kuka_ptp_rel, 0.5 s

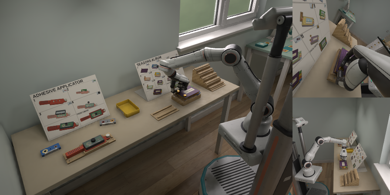R joints -46 31 83 -64 109 97, 529 315 59, 1 1 -100, 18 -98 -1, 6, tips 24 47 155, 25 84 156, 9 64 89, -14 60 80, -31 59 72. Torso joints 378. Base. Camera -726 951 924, 80 -24 -54, -32 -95 -4

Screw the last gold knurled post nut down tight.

PTP_REL {A1 9.22, A2 14.55, A3 -23.84, A4 2.70, A5 37.04, A6 20.84}
GRIP(0.0)
